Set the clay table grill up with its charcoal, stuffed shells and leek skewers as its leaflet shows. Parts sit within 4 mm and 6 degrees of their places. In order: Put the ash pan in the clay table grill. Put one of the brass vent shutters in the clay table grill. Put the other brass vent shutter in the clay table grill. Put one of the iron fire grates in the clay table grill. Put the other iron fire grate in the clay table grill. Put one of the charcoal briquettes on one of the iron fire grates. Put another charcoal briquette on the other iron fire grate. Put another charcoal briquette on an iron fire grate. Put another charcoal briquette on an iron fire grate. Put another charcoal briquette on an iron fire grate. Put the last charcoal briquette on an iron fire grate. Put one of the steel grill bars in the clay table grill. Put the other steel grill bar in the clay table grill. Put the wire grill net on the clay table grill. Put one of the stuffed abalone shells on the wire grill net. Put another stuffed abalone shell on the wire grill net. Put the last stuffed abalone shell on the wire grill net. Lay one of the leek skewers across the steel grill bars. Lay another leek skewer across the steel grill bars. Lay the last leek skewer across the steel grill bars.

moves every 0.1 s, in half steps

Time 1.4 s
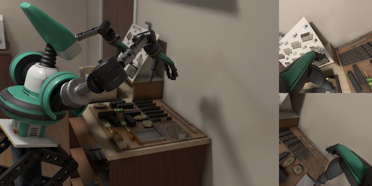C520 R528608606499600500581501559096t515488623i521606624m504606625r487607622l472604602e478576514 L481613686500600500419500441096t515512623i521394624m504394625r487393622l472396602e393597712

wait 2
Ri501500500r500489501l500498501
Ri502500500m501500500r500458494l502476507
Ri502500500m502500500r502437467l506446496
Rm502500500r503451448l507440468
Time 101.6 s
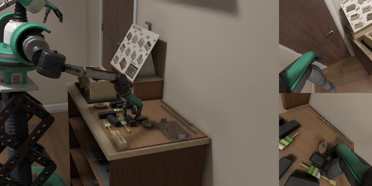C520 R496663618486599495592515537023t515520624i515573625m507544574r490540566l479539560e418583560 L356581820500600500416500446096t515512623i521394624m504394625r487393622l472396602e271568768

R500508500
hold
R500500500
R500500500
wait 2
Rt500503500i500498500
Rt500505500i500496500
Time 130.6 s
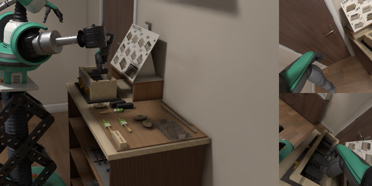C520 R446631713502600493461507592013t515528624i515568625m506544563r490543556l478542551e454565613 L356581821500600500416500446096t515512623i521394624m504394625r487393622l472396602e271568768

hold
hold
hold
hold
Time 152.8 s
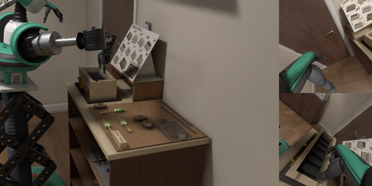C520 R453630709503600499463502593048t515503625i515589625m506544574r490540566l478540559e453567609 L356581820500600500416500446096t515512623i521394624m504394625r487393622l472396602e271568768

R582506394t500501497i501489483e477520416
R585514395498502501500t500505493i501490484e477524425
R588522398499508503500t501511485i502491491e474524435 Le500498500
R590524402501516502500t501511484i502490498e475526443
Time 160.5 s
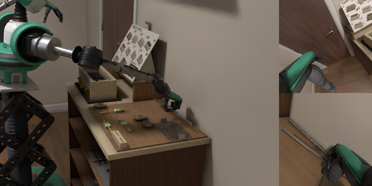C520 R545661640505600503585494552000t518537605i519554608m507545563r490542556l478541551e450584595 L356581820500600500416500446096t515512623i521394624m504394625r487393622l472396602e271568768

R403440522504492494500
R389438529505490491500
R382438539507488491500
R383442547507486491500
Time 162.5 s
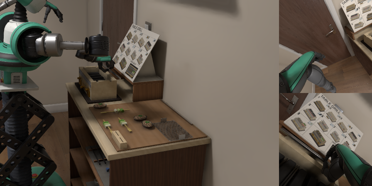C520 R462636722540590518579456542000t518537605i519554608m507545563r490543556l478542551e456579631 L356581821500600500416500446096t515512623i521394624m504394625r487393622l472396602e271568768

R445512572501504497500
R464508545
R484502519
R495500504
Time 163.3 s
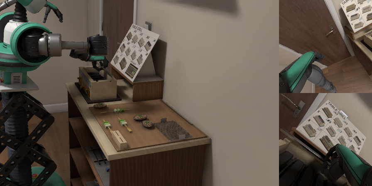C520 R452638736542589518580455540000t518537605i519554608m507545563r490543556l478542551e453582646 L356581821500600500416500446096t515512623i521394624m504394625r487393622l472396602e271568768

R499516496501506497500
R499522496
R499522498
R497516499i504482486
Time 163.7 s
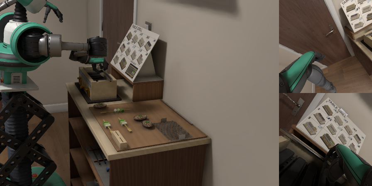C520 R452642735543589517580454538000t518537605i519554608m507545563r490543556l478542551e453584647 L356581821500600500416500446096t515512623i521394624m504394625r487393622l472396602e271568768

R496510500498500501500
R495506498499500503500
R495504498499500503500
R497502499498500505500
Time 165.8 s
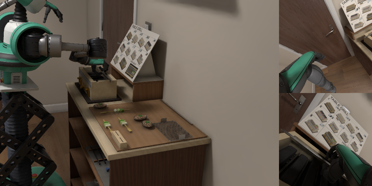C520 R451644735541590515582457538004t518532606i518561608m507543572r490541563l478539557e452585647 L356581821500600500416500446096t515512623i521394624m504394625r487393622l472396602e271568768

R500472500r500500502l500500502
R499466498r500500502
R500468500l501500502
R500478500
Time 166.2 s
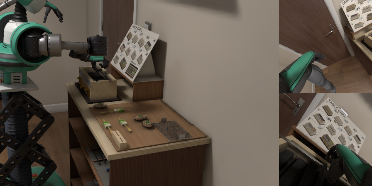C520 R451638735541590516581457538005t518532607i518561608m507544574r490540566l478539559e453582646 L356581821500600500416500446096t515512623i521394624m504394625r487393622l472396602e271568768

hold
hold
hold
R507494484499500503500t500497500i500503500
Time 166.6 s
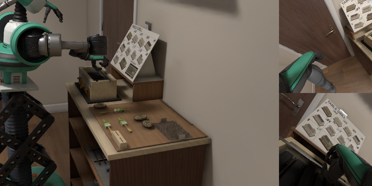C520 R451637735541590515582457538005t518532607i518562608m507544574r490540566l479539559e453582646 L356581821500600500416500446096t515512623i521394624m504394625r487393622l472396602e271568768

R516486465498500505500t499492500i499508500
R535474436497500508500t499489500i498513500e516476422
R549470413496500512500t498485503i498516503e516468390
R562470396496500512500t497484511i498517512e510470363
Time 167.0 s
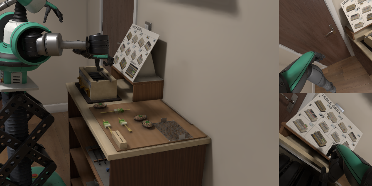C520 R458632721535593513584463539028t516518609i516578611m507544574r490540566l479539559e456578632 L356581821500600500416500446096t515512623i521394624m504394625r487393622l472396602e271568768

R565480388495498515500t498484515i499517516e495480353
R566486385494498513500t501488513e480488348
R566494385494498513500e465496354
R569502388494498513500i500500501e455500365
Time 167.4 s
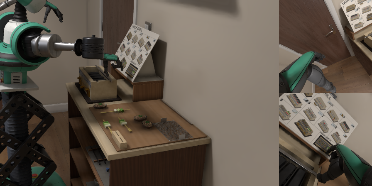C520 R470630702527596511586471542050t516503624i515592625m507544574r490540566l479539559e453575603 L356580820500600500416500446096t515512623i521394624m504394625r487393622l472396602e271568768

R575512390493500516500t501498501
R581518396493500516500
R585524401495500515500t498499500
R592530412494500513500
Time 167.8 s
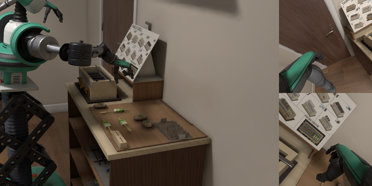C520 R487635678516599507589483543051t516502625i515592625m507544574r490540566l479539559e442577582 L356581820500600500416500446096t515512623i521394624m504394625r487393622l472396602e271568768

R599536419494502513500
R607540433494504513500
R611544445494504513500e513496516
R615548460494504513500
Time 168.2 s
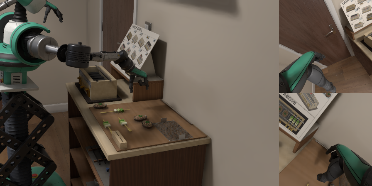C520 R505642666507600503590492542051t515502625i515592625m507544574r490540566l479539559e441578580 L356580820500600500416500446096t515512623i521394624m504394625r487393622l472396602e271568768

R621548469496506512500
R623552479496506512500
R621550486496504510500
R617550490496502506500
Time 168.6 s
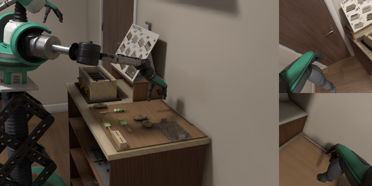C520 R532653661497600499592503539051t515502625i515592625m507544574r490540566l479539559e449580594 L356581820500600500416500446096t515512623i521394624m504394625r487393622l472396602e271568768

R608548489499502503500
R582538491
R553526494499502498500
R525512497
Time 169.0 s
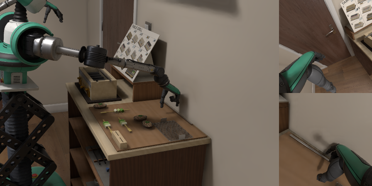C520 R547660659496600499592504538051t515502625i515592625m507544574r490540566l479539559e454587611 L356581821500600500416500446096t515512623i521394624m504394625r487393622l472396602e271568768

R509504501
hold
hold
hold
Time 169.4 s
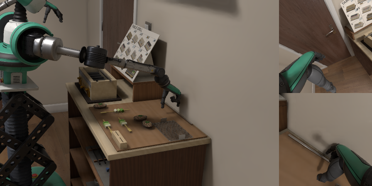C520 R547661659497600499592504538051t515502625i515592625m507544574r490540566l479539559e455588612 L356581820500600500416500446096t515512623i521394624m504394625r487393622l472396602e271568768

R500500500
R499502498t500497500i500503500
R497508499t500494500i500505500
R496514500500498500500t500495500
R496524500
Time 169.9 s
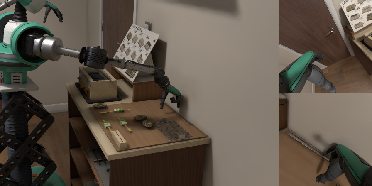C520 R547662659497600499592503539058t515497625i515597625m507544574r490540566l479539559e455588612 L356581820500600500416500446096t515512623i521394624m504394625r487393622l472396602e271568768

R497528497500498500500
R492526497
R488516496
R482506492e497486475
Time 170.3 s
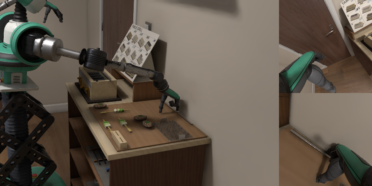C520 R546667658497600499592503540059t515496625i515597625m507544574r490540566l479539559e454590612 L356581821500600500416500446096t515512623i521394624m504394625r487393622l472396602e271568768

R476502488
R471498488
R471498488i500499501
R479496491
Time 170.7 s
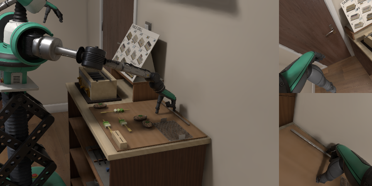C520 R541667656497600499592503539060t515496625i515598625m507544574r490540566l479539559e453587605 L356581820500600500416500446096t515512623i521394624m504394625r487393622l472396602e271568768

R487490494
R498484501
R505482502i500498500
R506486504i500499500
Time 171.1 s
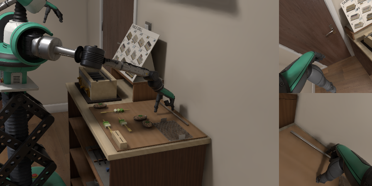C520 R539665655497600499592503539059t515496625i515597626m507544574r490540566l479539559e452586603 L356581820500600500416500446096t515512623i521394624m504394625r487393622l472396602e271568768

hold
Ri500501500
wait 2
R502500499t500505500i500495500
R504500500501498497500t500508499i500490495
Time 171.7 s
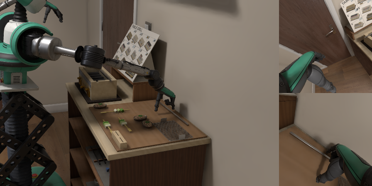C520 R540664656497600499592503539057t515497625i515596626m507544574r490540566l479539559e453586603 L356581820500600500416500446096t515512623i521394624m504394625r487393622l472396602e271568768

R510502503500496496500t500511493i500490493
R512502504500496496500t500511487i500490486
R514502503502496495500t501511484i501489486
R514500503502496495500t501509488i501490490
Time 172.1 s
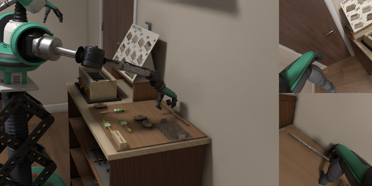C520 R542664656500600500591501542033t516513613i515579612m507544574r490540566l479539559e453587604 L356581820500600500416500446096t515512623i521394624m504394625r487393622l472396602e271568768

R515500505502496495500t502512494i502490496
R513500506502496495500t501510498i501491499
R514502503502496495500t501510499i501495500
R515502505502496495500i501495500
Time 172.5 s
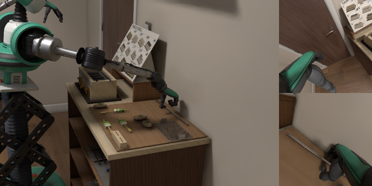C520 R545665657502600501590497544017t517524607i517569608m507544574r490540566l479539559e453588606 L356581821500600500416500446096t515512623i521394624m504394625r487393622l472396602e271568768

R513506506501496497500t499496499i500498499
R510512504t500502498i501491496m500500498r500500498l500500498
R510514503t500500501i500499500m499500500r500499500l500500501
R508514503502500499500t501502501r500500501l500500501
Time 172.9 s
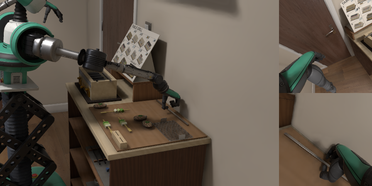C520 R548666658504600502589496546011t517527605i518562605m507544573r490540565l479539558e454591610 L356581820500600500416500446096t515512623i521394624m504394625r487393622l472396602e271568768

R507516501i500501501m500500501r500500501l500500501
R507516501t501507497i501492497m500500498r500501498l500500498
R505520502t500502500i500500501m500500501r499500500l501500500
R503518501r500500501l500500501
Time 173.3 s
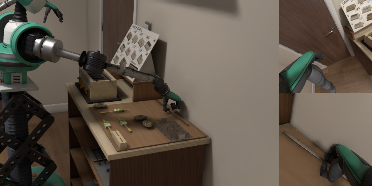C520 R549670659504600503589495546005t518532605i518560606m506544573r490540565l479539559e454594613 L356581820500600500416500446096t515512623i521394624m504394625r487393622l472396602e271568768

R501516502i499505502r500500501l500500501
R501512497
R500506500
hold
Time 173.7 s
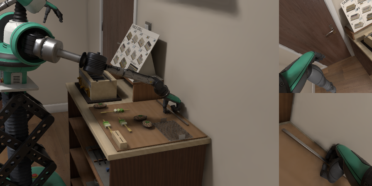C520 R549672659504600503589495546009t517530606i518565608m506544575r490540566l479539560e454596615 L356581820500600500416500446096t515512623i521394624m504394625r487393622l472396602e271568768

Rt500499500
hold
Rt500499501
R500502500t500499501
hold
R500504500t500499501
hold
hold
Rt501498502
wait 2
Rt500504501i500495500
Ri501495500
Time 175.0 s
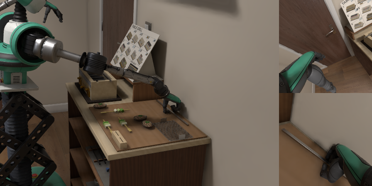C520 R549672659504600503589495546008t517530606i518564608m506544575r490540566l479539560e454596615 L356581820500600500416500446096t515512623i521394624m504394625r487393622l472396602e271568768

R500506500t500504500i501495500
Ri500495500
Rt500502500i500495500
R500504500i500495500
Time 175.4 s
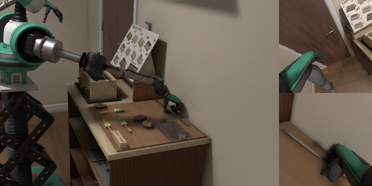C520 R549672659504600503589495546001t517534606i518557608m506544575r490540566l479539560e454596615 L356581820500600500416500446096t515512623i521394624m504394625r487393622l472396602e271568768

Rt500503501i500499500
Rt501502499i501497498m500500499
Rt501509495i502490494m500500497r500500498l500500498
Rt502516490i503483489r500500497l501500497
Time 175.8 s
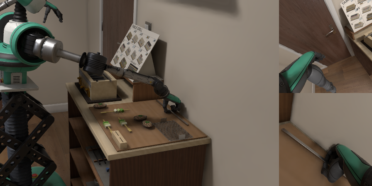C520 R549673659504600503589495546000t518536605i519556607m506544573r490540566l478539559e454596615 L356581820500600500416500446096t515512623i521394624m504394625r487393622l472396602e271568768

R500504500t503518489i504482488m500500497r500500497
Rt503519489i504482488m500500497r500500497l501501497
Rm500500497r500500497
Rm500500497r500500497l500500498
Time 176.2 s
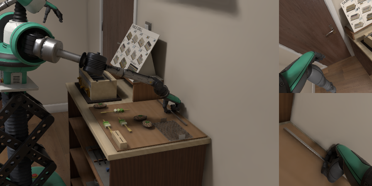C520 R549673659504600503589495546000t518537605i519554607m506544569r490540561l479540555e454596615 L356581821500600500416500446096t515512623i521394624m504394625r487393622l472396602e271568768

Rm500500497r500500497l500500498
R500500500
R500494500m500500497r500501497l500501498
R499484498
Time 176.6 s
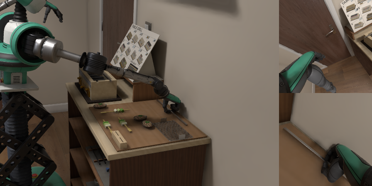C520 R549672659504600503589495546000t518537605i519555607m506544565r490541558l479541553e454596615 L356581821500600500416500446096t515512623i521394624m504394625r487393622l472396602e271568768

R489460489500498500500t502518489m500500497l500501498
R472436479499496498500i504482487m500501498r500501499
R446416463499492498500
R423410458500486500500
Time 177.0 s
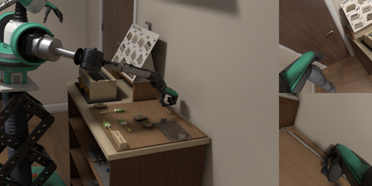C520 R542660654505600502587494549000t518537605i519555608m506545563r490542557l478541551e452588601 L356581821500600500416500446096t515512623i521394624m504394625r487393622l472396602e271568768

R403412461501480504500r499501499l500501500
R391420475500472506500
R382428496497466508500
R379436514495464509500
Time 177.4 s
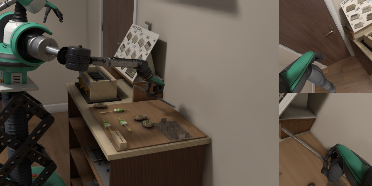C520 R524647650503600502578497562000t518537605i519555608m506545563r490542556l478542551e441581580 L356580820500600500416500446096t515512623i521394624m504394625r487393622l472396602e271568768

R377446536494464511500
R378454551492466512500
R380462565491472510500
R383470573491480510500e506488504
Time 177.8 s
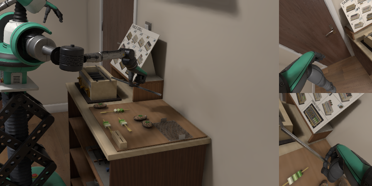C520 R497637660497600496561505579000t518537605i519555608m506545563r490543556l478542551e435580573 L356581820500600500416500446096t515512623i521394624m504394625r487393622l472396602e271568768

R386474582491490510500
R391478589491498510500
R393484594491508510500
R397488597490516508500
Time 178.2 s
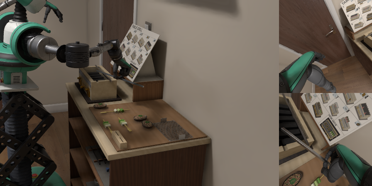C520 R477634675491599491561513579000t518537605i519555608m506545563r490543556l478542551e440578579 L356581820500600500416500446096t515512623i521394624m504394625r487393622l472396602e271568768

R399492599492524507500e554476580
R403494601494530507500
R405496603496534506500
R406500604497536503500
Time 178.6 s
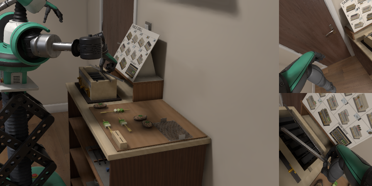C520 R455633697485598488576519563000t518537605i519555608m506545563r490543556l478542551e451574598 L356581820500600500416500446096t515512623i521394624m504394625r487393622l472396602e271568768

R409504606501534502500
R413508606502532499500e521490649
R419516604502526499500e508494643
R427522596500518500500e495500633
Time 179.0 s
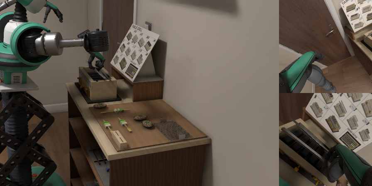C520 R438635718483598492587519546000t518537605i519555608m506545563r490543556l478542551e456572627 L356581821500600500416500446096t515512623i521394624m504394625r487393622l472396602e271568768

R444522574501510502500
R466516550
R486508523502502499500
hold
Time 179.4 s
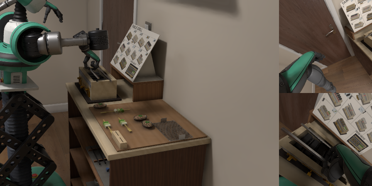C520 R432638727482598492588519543000t518537605i519555608m506545563r490543556l478542551e454574642 L356581821500600500416500446096t515512623i521394624m504394625r487393622l472396602e271568768

hold
hold
R500498500
R500502500
R500510500499500496500
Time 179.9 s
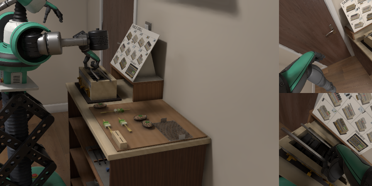C520 R432639727483598493588519543000t518537605i519555608m506545563r490543556l478542551e454574642 L356581821500600500416500446096t515512623i521394624m504394625r487393622l472396602e271568768

R499518498
R497520499500502496500
R500518500
R500514500
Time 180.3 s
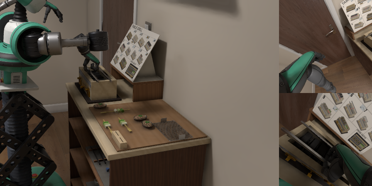C520 R432643727485599493589517543000t518537605i519555608m506545563r490543556l478542551e454576643 L356581821500600500416500446096t515512623i521394624m504394625r487393622l472396602e271568768

R502510499
R503504501
R503502501501500497500
R503500501502500495500
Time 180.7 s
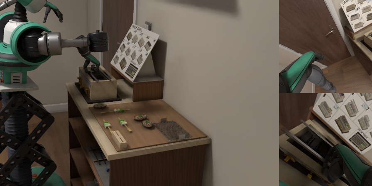C520 R432644727485599493589516542000t518537605i519555608m506545563r490543556l478542551e454576643 L356581821500600500416500446096t515512623i521394624m504394625r487393622l472396602e271568768

R500500500502500495500
hold
hold
hold
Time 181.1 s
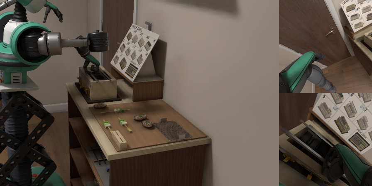C520 R433645727488599494589513543000t518537605i519554608m506545563r490543556l478542551e454576643 L356581820500600500416500446096t515512623i521394624m504394625r487393622l472396602e271568768

R500500500t501509495i502490494
Rt500501500i500499500
Rt500499500i500501500
Rt500499500i500502500
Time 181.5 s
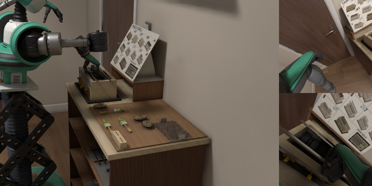C520 R433645727488599494589513543000t518535606i519556608m506545563r490543556l478542551e454576643 L356581821500600500416500446096t515512623i521394624m504394625r487393622l472396602e271568768

Rt500498500i500502499
Rt500497501i500502500
Rt500496500i500503500
Rt500497499i500502500
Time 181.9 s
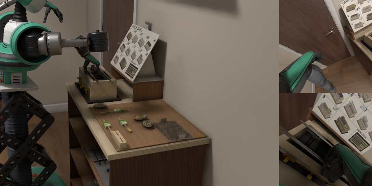C520 R433645727488599494589513543004t518532606i519558608m506545563r490543556l478542551e454576643 L356581821500600500416500446096t515512623i521394624m504394625r487393622l472396602e271568768

hold
hold
R499496498
R499488498t500501501
